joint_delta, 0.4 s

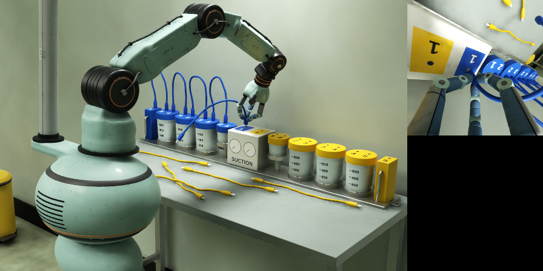R joints 7 54 62 31 64 -108, 650 34 182, 4 45 -89, 6 89 45, 8, tips 0 -13 145, 10 5 146, -10 6 145. Torso joints 315. Base. Camera -983 -1177 676, 73 63 -27, 66 -75 0

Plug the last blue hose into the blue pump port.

R500502498503499498510t500521487i472484477m527484477 B500500500
